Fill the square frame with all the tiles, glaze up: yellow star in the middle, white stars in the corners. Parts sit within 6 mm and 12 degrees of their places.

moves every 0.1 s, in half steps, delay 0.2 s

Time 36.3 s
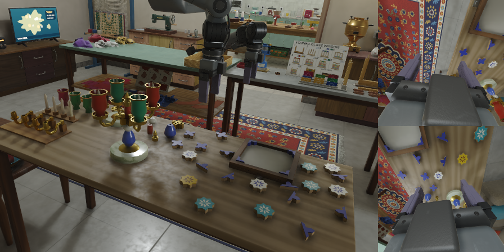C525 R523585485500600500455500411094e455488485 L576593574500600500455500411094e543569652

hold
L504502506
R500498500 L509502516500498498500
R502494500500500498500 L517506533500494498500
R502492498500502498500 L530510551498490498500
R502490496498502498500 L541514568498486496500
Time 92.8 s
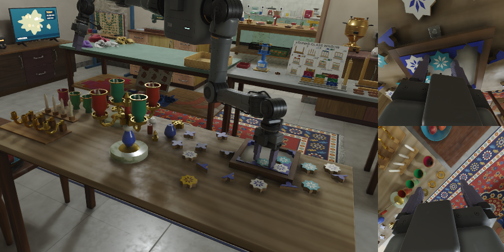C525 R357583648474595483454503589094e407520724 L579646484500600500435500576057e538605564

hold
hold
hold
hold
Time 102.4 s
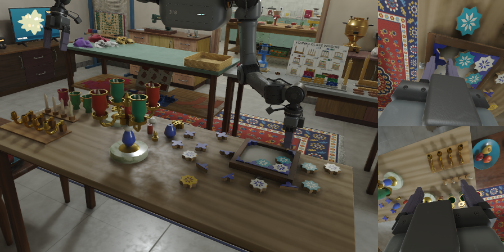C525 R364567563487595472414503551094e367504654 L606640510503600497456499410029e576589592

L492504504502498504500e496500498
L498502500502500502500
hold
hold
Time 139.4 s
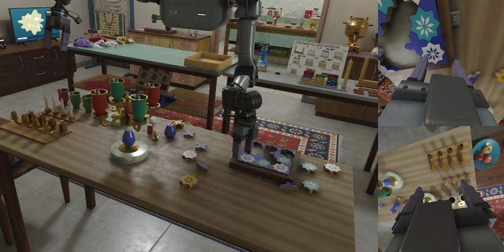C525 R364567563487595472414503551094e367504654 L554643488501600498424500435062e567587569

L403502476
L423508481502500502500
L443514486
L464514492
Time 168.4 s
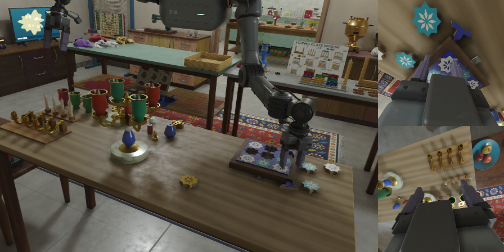C525 R364567563487595472414503551094e367504654 L604643469500600500400500492067e574578547

L536514454498516498500
L521516473
L511514485
hold
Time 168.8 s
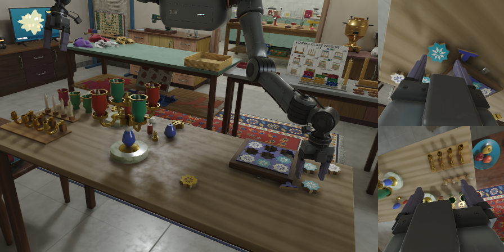C525 R364567563487595472414503551094e367504654 L614645457500600500400500508068e578569534

hold
L500500500
hold
L500502500
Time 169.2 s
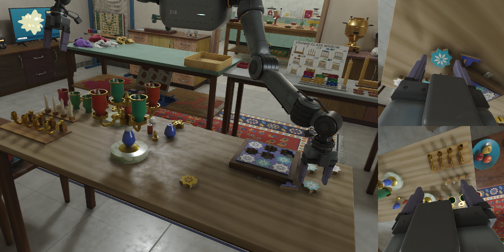C525 R364567563487595472414503551094e367504654 L615646456500600500400500508068e578568533

L500510500
L500518500
L500516500
L500514500500500500484
hold
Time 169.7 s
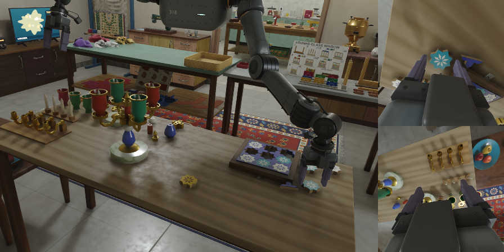C525 R364567563487595472414503551094e367504654 L614649456500600500400500508068e578567532

hold
hold
hold
hold
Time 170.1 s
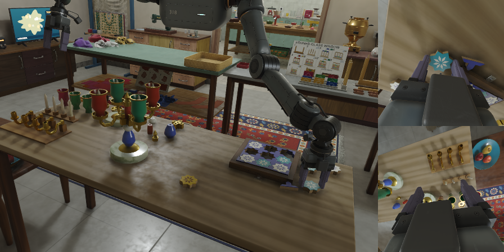C525 R364567563487595472414503551094e367504654 L614650456500600500400500508057e579567532

L500498500500500500495
L502488500
L500474502e494506504
L493456512
L477446527
L450462556
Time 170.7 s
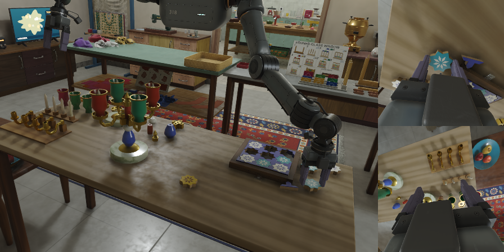C525 R364567563487595472414503551094e367505654 L614646456500600500400500507057e577570535

L426482583
L412498598
L412502600
L416500598
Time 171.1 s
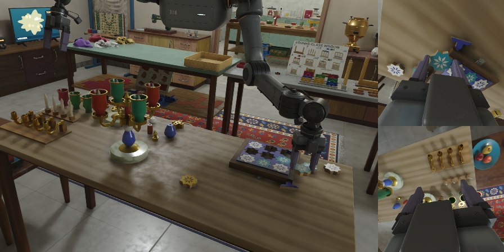C525 R364567563487595472414503551094e367504654 L602639470501600499400501508057e574583555

L418500596
L424502587
L435504575
L449506560
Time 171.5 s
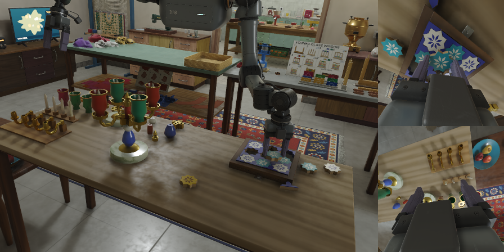C525 R364567563487595472414503551094e367504654 L584639491501600500400501508057e577588578

L462508546
L475510529
L487508517
L492504506
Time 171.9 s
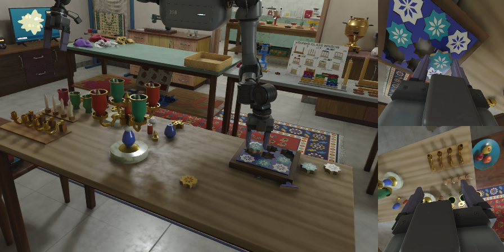C525 R364567563487595472414503551094e367504654 L573641504500600500400500507057e578589588

hold
hold
hold
L502504500
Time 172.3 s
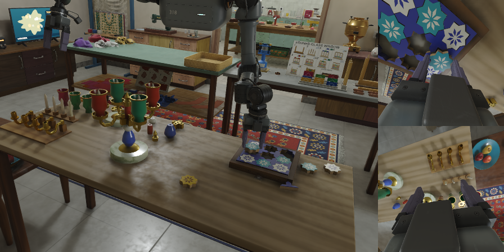C525 R364567563487595472414503551094e367504654 L572641505500600500400500507057e577589589

L502510500
L500514500
L500514498500498500500
L500514500
L500510498
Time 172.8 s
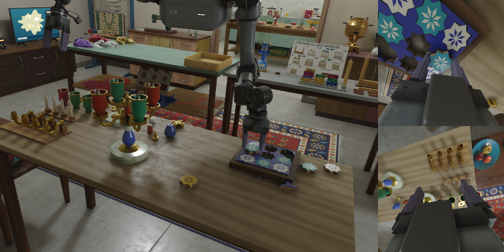C525 R364567563487595472414503551094e367504654 L572644505500600500400500507057e574589589

L500506498
L500504500500500500510
L500502500500500500505
hold
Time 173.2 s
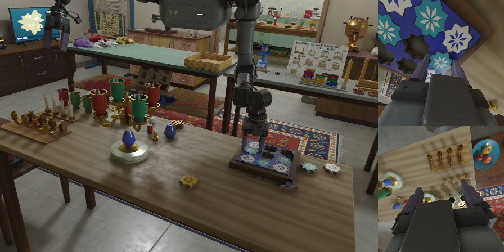C525 R364567563487595472414503551094e367504654 L572646505500600500400500507057e572589589

hold
hold
hold
hold
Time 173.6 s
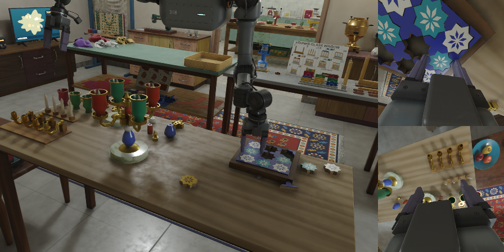C525 R364567563487595472414503551094e367504654 L572646505500600500400500507062e572589589

hold
hold
hold
L500500502
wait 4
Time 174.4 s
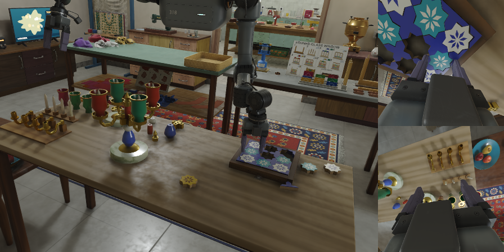C525 R364567563487595472414503551094e367504654 L572646505500600500400500507062e572589589

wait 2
L498490498
L492482494
L473482479500502500500e517498471
L450488460500502500507e504498452
L425494441500506500500e483498437
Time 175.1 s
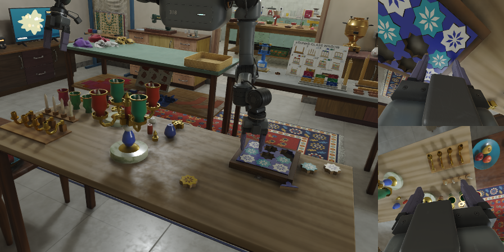C525 R364567563487595472414503551094e367504654 L569644503500600500400500507062e575589586

L409498432500508500500e463496426
L403498426500510500500
L401498424500510502500
L401500422500510502500
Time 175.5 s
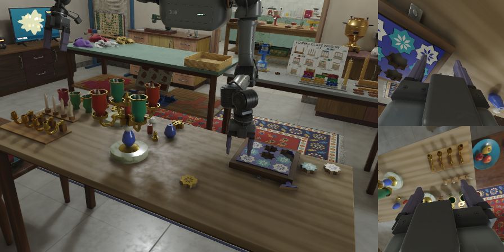C525 R364567563487595472414503551094e367504654 L551643489501600500401501513069e568588571

L401500424498510500500
L403498424498510500500
L407498428498510500500
L415500436498508502500
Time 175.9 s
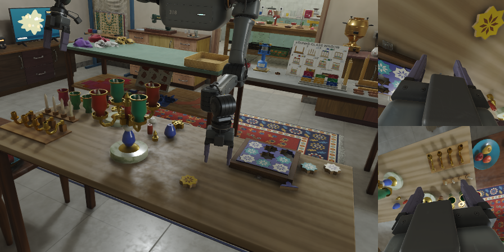C525 R364567563486595472414503551094e367504654 L529643472500600500402500520069e550581554

L428504445500506502500
L446510456500504500500
L461514468
L475516481
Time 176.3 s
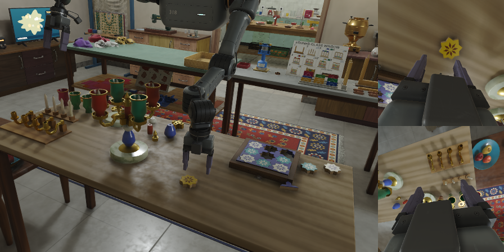C525 R364567563486595472414503551094e367504654 L512644459500600500403500525069e536569540

L486514491
hold
L500502500
hold
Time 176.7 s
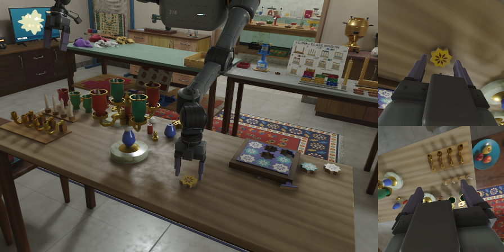C525 R364567563487595472414503551094e367504654 L509646456500600500403500525069e533564536

hold
L500510500
L500518500
L500518500500502500500
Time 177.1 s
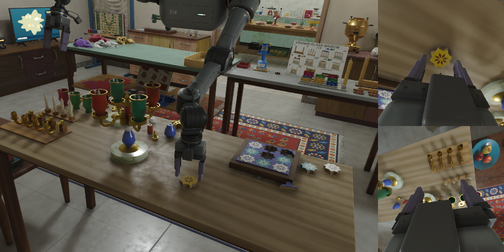C525 R364567563487595472414503551094e367504654 L509647456500600500403500525069e533564536

L500514500500502500484
L500508500
hold
hold
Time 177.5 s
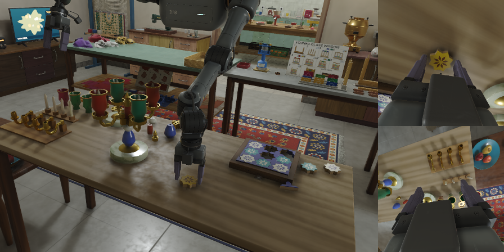C525 R364567563487595472414503551094e367504654 L509650457500600500403500526069e533563535

hold
hold
L500498500
L500490500500500500495
L502476500
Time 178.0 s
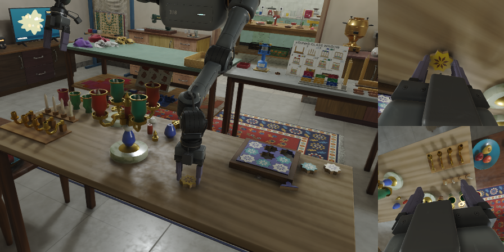C525 R364567563487595472414503551094e367504654 L509650456500600500403500526057e533563535

L512456503
L529446513500502500500
L559460531500512500500
L588480550500520500500
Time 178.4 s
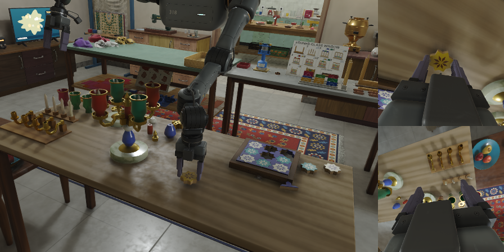C525 R364567563487595472414503551094e367504654 L510643457500600500404500526057e536568539

L607494559502524500500
L611500561502528500500
L611500557500528500500
L611500559500528500500
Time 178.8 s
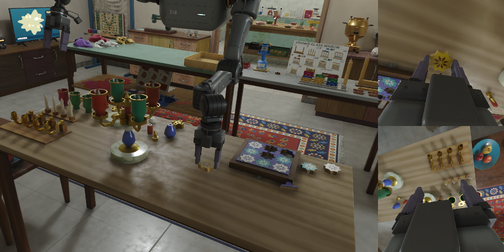C525 R364567563487595472414503551094e367504654 L530639468500600500409500541057e554582554

L611502559500528498500
L611502557500526498500
L609500555500526500500
L605500555502526500500e531508557
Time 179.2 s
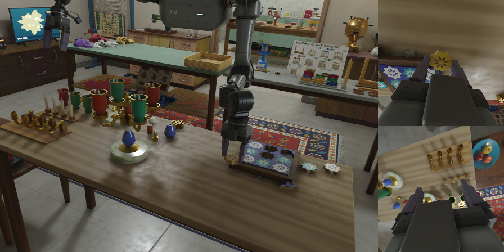C525 R364567563487595472414503551094e367504654 L554639481500600499420500560057e567588570

L592500550502522498500e524504547
L580500541500516498500e512504540
L562506533500510500500e503502530
L547510526500506500500
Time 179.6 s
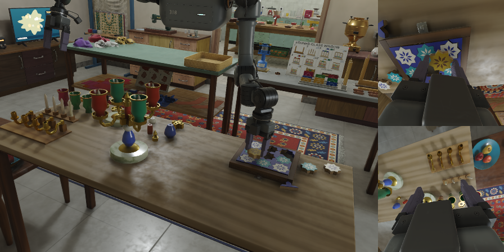C525 R364567563487595472414503551094e367504654 L576639493500600500432500573057e572589582

L531508515
L516506507
L508504504
hold
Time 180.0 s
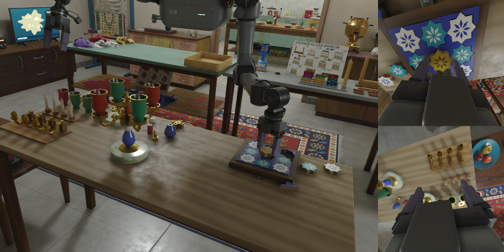C525 R364567563487595472414503551094e367504654 L586641498500600500435500576057e571589585

hold
hold
L500504498
L500510500
L500514500
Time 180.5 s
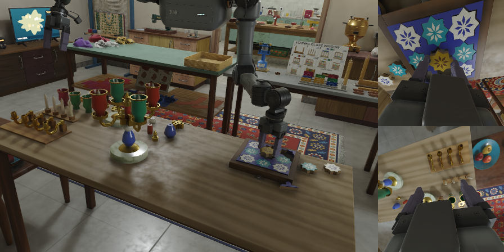C525 R364567563487595472414503551094e367504654 L586642498500600500435500576057e571589585

L500514500
L498512500
L500510498
L500506500
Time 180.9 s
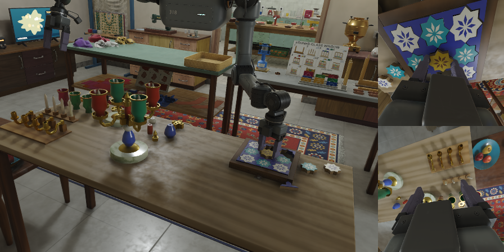C525 R364567563487595472414503551094e367504654 L586645498500600500435500576057e569590585

L500504500500500500510
L500502500500500500505
hold
hold
